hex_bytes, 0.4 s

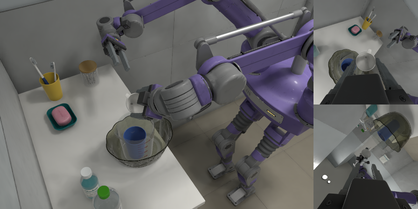R -116 585 710, 32 -2 -95, 69 69 22, 36. L -55 584 534, -44 68 58, 24 -53 81, 60. Camera 827, 0 74 67, 100 0 0

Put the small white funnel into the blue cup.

7F87FB7ED8008008008E082B7A9812B5A6637FF467
